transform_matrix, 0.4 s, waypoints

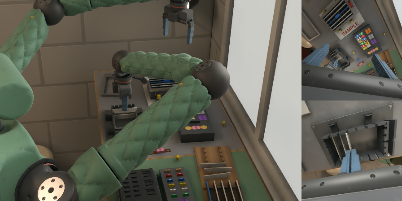R 675 102 89, 0 0 -100, -64 -77 0, 2. L 915 32 341, 0 0 -100, 0 -100 0, 110. Base. Camera -450 -1016 1127, 64 55 -54, 66 -75 1
right matrix: 0.767 -0.642 0.002 0.675 -0.642 -0.767 -0.001 0.102 0.002 0.000 -1.000 0.089; gripper: 0.002
left matrix: 1.000 0.001 -0.003 0.915 0.001 -1.000 0.001 0.032 -0.003 -0.001 -1.000 0.341; gripper: 0.110
base: 0.000 0.000 0.000

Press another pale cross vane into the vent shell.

right matrix: 0.767 -0.642 0.002 0.675 -0.642 -0.767 -0.001 0.102 0.002 0.000 -1.000 0.072; gripper: 0.000
left matrix: 1.000 0.001 -0.003 0.915 0.001 -1.000 0.002 0.032 -0.003 -0.002 -1.000 0.341
